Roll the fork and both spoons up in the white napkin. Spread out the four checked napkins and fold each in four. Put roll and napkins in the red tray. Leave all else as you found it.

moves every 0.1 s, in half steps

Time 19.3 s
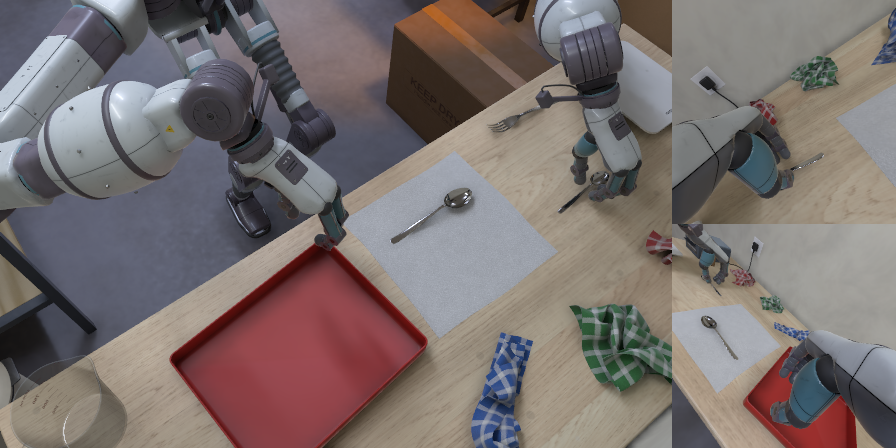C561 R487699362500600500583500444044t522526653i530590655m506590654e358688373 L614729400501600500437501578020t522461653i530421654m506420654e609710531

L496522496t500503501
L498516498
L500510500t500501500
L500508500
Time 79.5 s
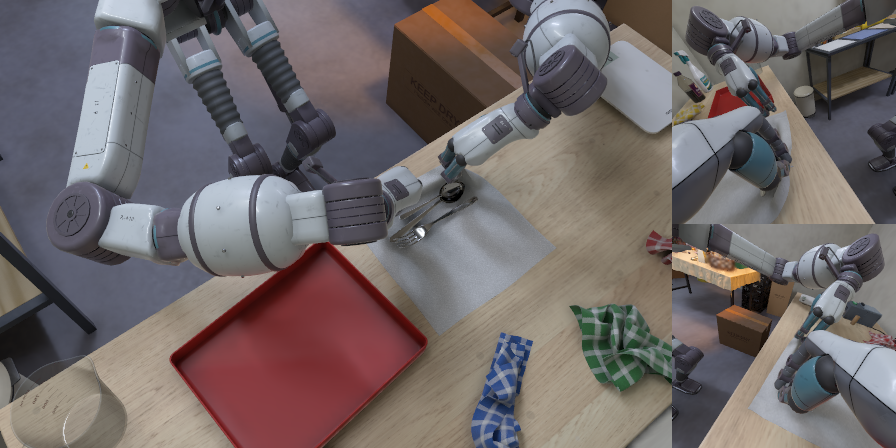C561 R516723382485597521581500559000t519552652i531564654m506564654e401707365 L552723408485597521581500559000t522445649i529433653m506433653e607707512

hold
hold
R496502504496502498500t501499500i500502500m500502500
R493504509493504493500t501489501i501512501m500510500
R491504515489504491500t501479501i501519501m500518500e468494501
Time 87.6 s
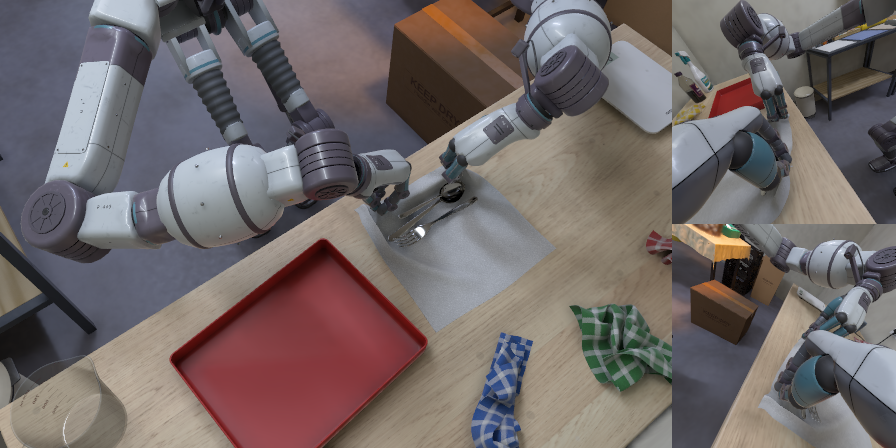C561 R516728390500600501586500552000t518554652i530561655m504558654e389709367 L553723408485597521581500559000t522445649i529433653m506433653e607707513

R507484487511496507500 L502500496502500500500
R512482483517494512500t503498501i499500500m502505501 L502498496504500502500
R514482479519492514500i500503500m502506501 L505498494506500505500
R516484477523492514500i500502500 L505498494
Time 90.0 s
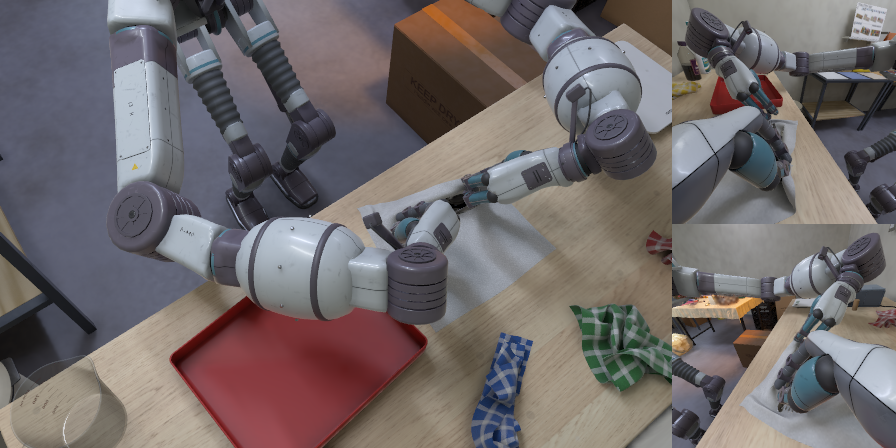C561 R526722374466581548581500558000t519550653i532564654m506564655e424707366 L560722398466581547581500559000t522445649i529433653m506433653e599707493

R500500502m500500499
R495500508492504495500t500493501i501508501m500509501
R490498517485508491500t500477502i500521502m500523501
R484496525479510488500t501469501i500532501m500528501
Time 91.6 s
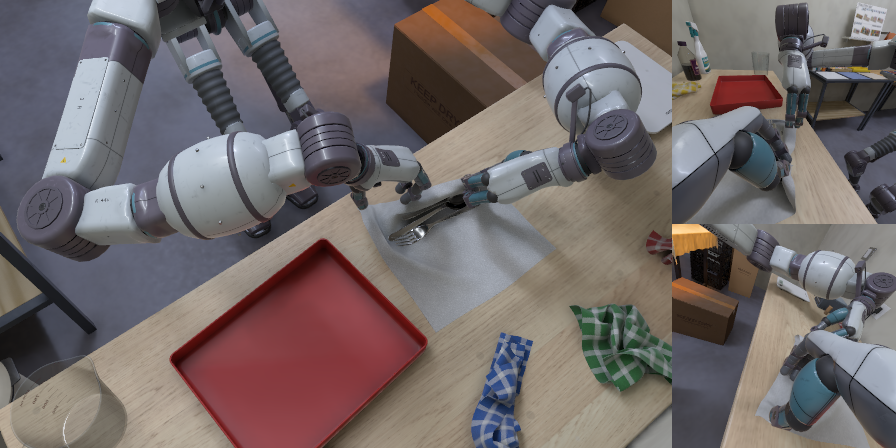C561 R518724390497600504594502533057t521519653i530596655m506596654e390705366 L560722398465581547581500559000t522445649i529433653m506433653e599707493

R497516508494504497500
R498516504 L500500500
R500516502
R500514500
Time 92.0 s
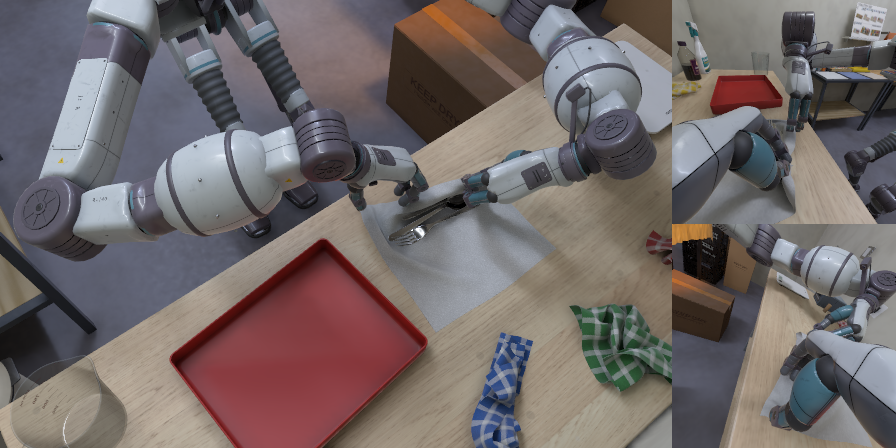C561 R518728391498600500595502530057t521519653i530596655m506596654e388706366 L560722398466581547581500559000t522445649i529433653m506433653e599707493

R500514500
R500514500
R500514500e494500499
R500512500
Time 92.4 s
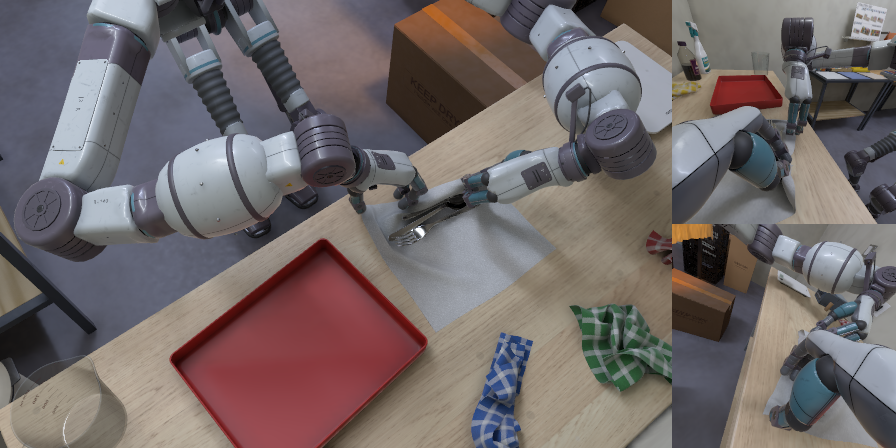C561 R518731391498600500595502530057t521519653i530596655m506596654e387707367 L560722398466581547581500559000t522445649i529433653m506433653e600707493

R500510498
R500508500
R500506500
R500504500
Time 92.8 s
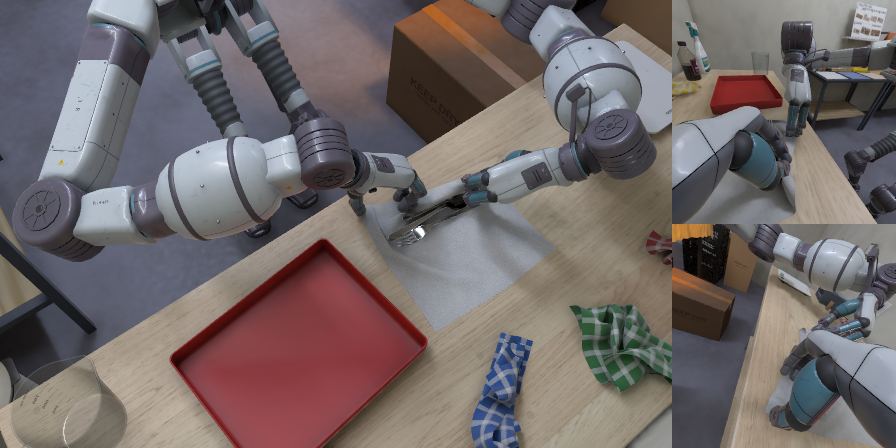C561 R518732391498600500595502530057t521519653i530596655m506596654e387707367 L560722398466581547581500559000t522445649i529433653m506433653e600707493

hold
hold
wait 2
R500502500
R500504500
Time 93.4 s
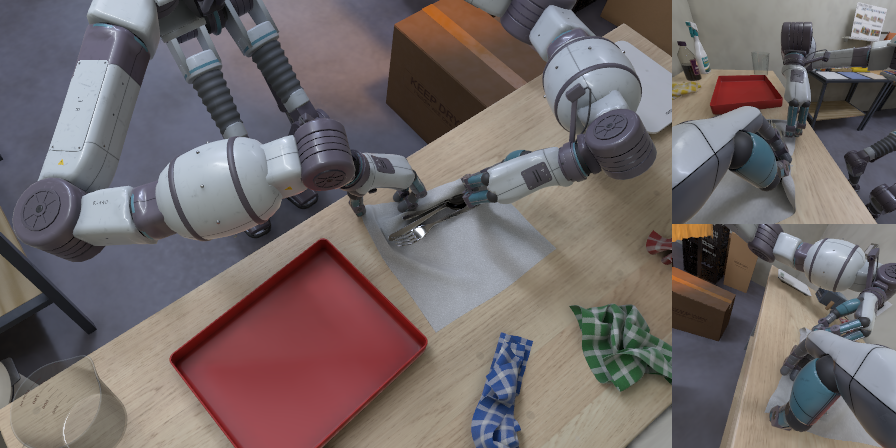C561 R518733391498600500595502530057t521519653i530596655m506597654e387708367 L560722398466581547581500559000t522445649i529433653m506433653e600707493

R500508500
R500508500
hold
hold
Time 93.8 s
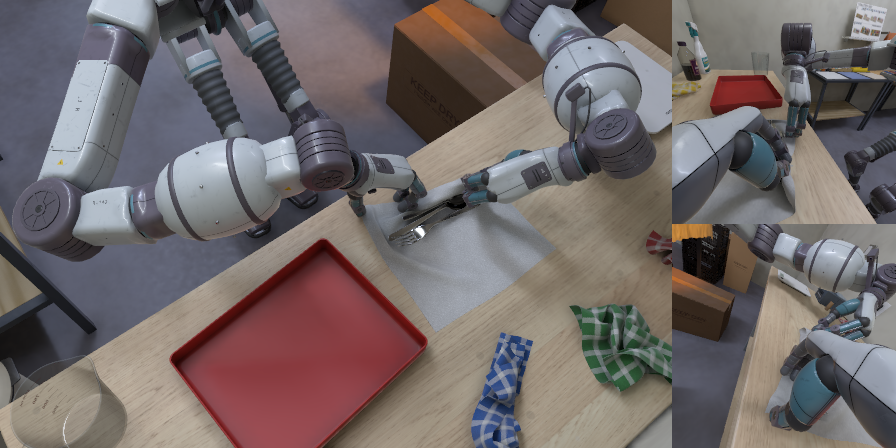C561 R518733391499600500595501530056t521519653i530596654m506596654e387708367 L560722398466581547581500559000t522445649i529433653m506433653e600707493

hold
hold
R500508500m500500501
Ri501501500
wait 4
Rt500503500i500498500m500498500
R500508500t500505500i500495500m500495500
R502508500t500505500
R504508500t500505500i500496500m500495500
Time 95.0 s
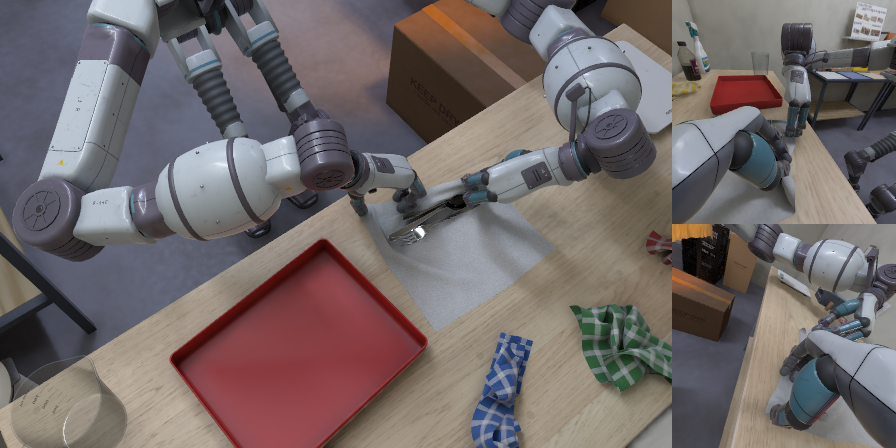C561 R518733391499600500595501530050t521522653i530593654m506592654e387708367 L560722398466581547581500559000t522445649i529433653m506433653e600707493

Rt500505500i500496500m500496500
R502506500i500496500m500496500
R502508500t500505499i500496500m500496500
R504508500t500505500i500496500m500496500
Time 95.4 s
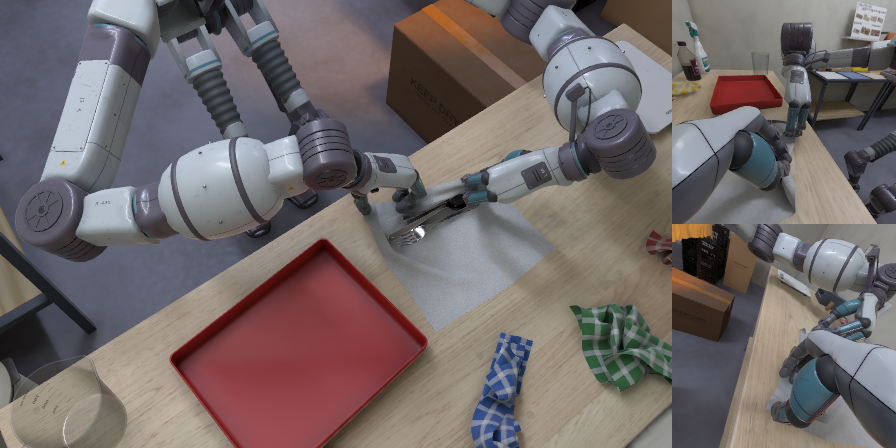C561 R519733391499600500595501530043t521526653i530590654m506588654e388708367 L560722398466581547581500559000t522445649i529433653m506433653e600707493

Ri500496500m500496500
R502506500t500503500i500496500m500496500
R502508500t500505500i500496500m500496500
R504508500t500505500i500495500m500496500
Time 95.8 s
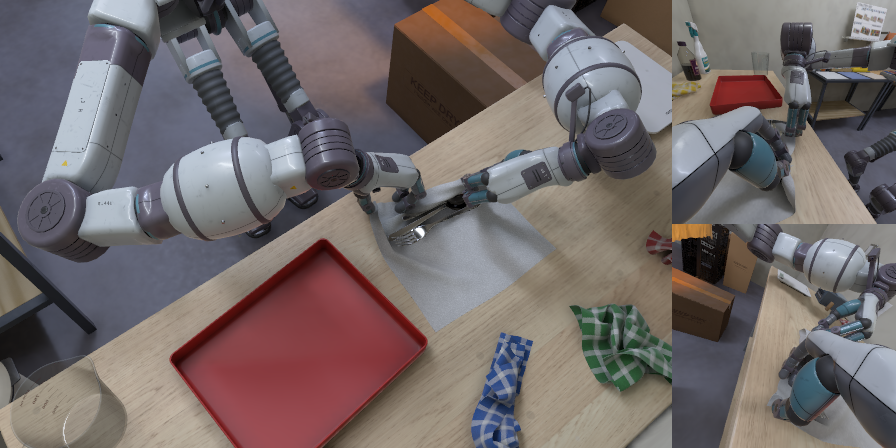C561 R520733392499600500595501530033t521531653i530586654m506583654e389708367 L560722398466581547581500559000t522445649i529433653m506433653e600707493

Rt500505500m500496500
R502508500t500505500i500495500m500496500
R504508500t500505500i500495500m500496500
R504508502t500506500i500495500m500496500
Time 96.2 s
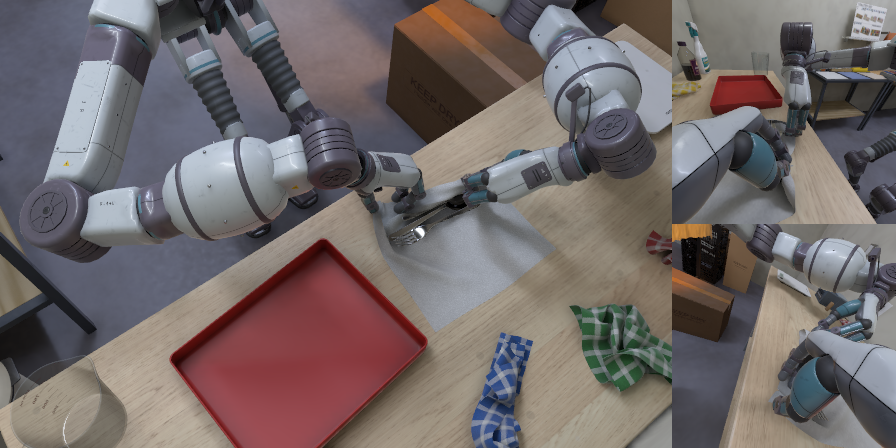C561 R520733392499600500595501530025t521535654i530583655m506578654e390708366 L560722398466581547581500559000t522445649i529433653m506433653e600707493

Rt500506499i500495500m500496500
R504508502t500508499i500495500m500496500
Ri500495500m500496500
Rt500504500i500495500m500496500
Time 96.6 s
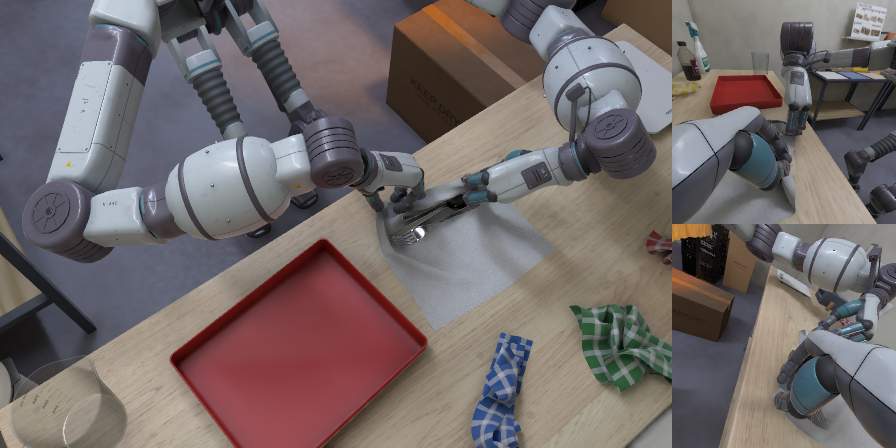C561 R521733392499600500595501530012t522542653i530576655m506573654e391708366 L560722398466581547581500559000t522445649i529433653m506433653e600707493

Rt500504500i500495500m500496500
Rt500504500i500494500m500495500
Rt500504500i500494500m500495500
Rt500504500i500493499m500495500
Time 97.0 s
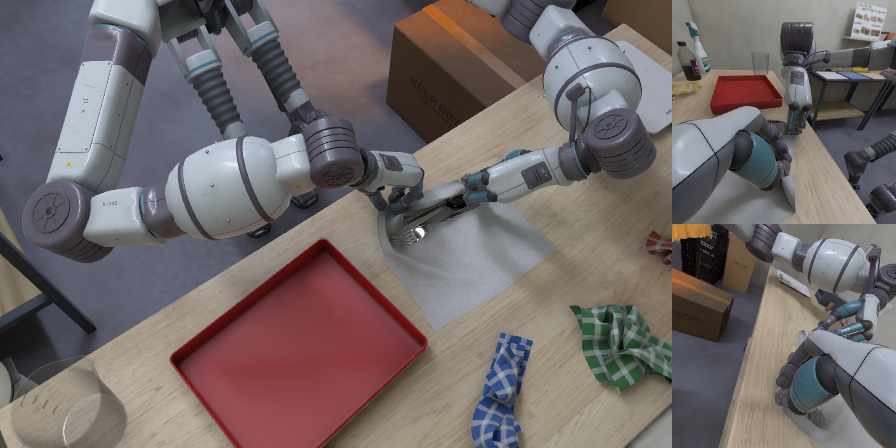C561 R521733392499600500595501530002t522547653i530571655m506567654e390708366 L560722398466581547581500559000t522445649i529433653m506433653e600707493

Rt500504500i500493499m500495500
Rt500504500i500493499m500495500
Rt500505500i500496500
Rt500505498i499495498m500498499
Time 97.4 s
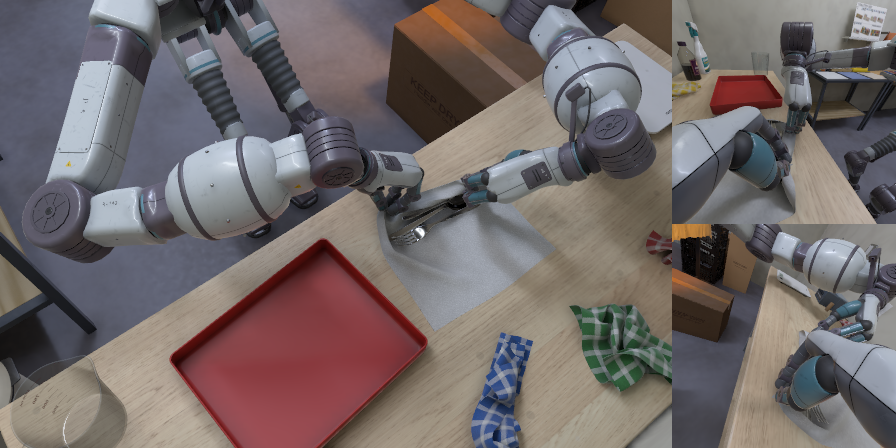C561 R521733392499600500595501530000t522548654i530567656m506563655e390708366 L560722398466581547581500559000t522445649i529433653m506433653e600707493

Rt501519494i499486495m500493497
Rt503530487i498478491m501489494
Rt504536484i498475489m501488494
Rm501489494
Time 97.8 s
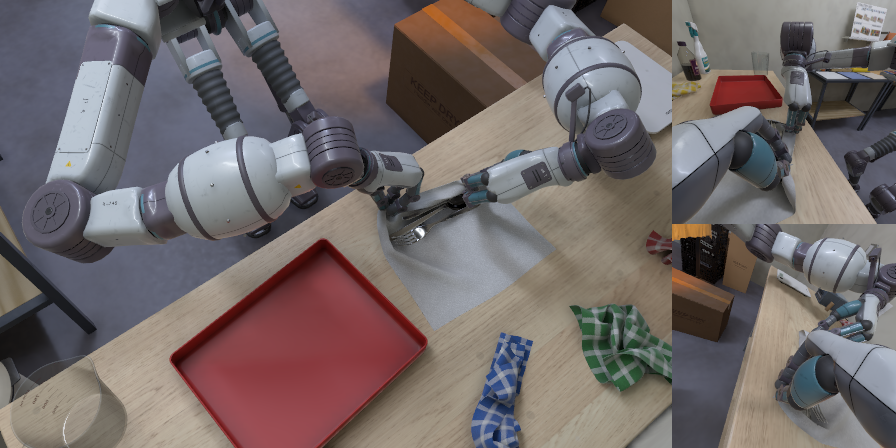C561 R521733392499600500595501530000t522550654i531565655m506560654e391708366 L560722398466581547581500559000t522444649i529433653m506433653e600707493

hold
Ri497475489
Rt503534484
hold
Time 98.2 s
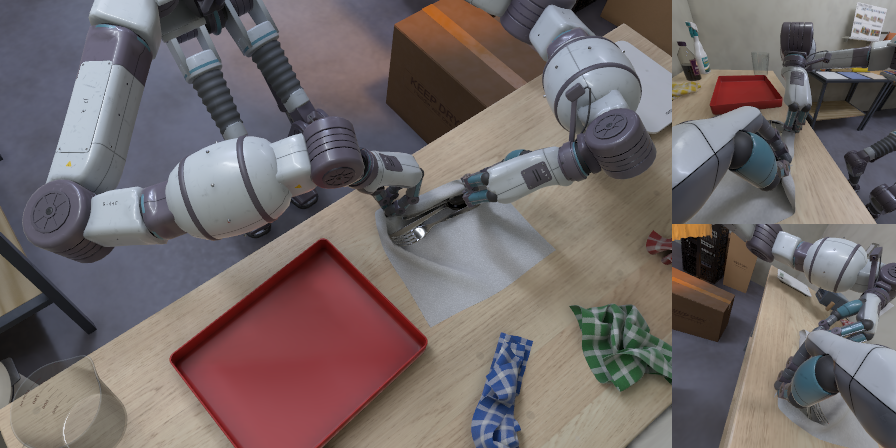C561 R521733392498600500595502530000t521555652i531563655m505557653e391708366 L560722398466581547581500559000t522444649i529433653m506433653e600707493

Ri498477489
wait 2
R500504498
R502502498
R502498498
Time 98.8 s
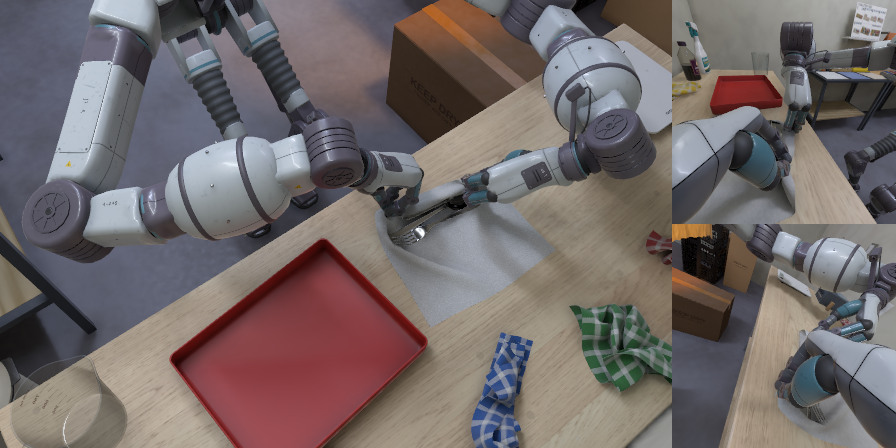C561 R521733392498600500595502530000t521555652i530564655m504557653e391708366 L560722398466581547581500559000t522444649i529433653m506433653e600707493

R502492498
R500488498
R500488498
R502488498
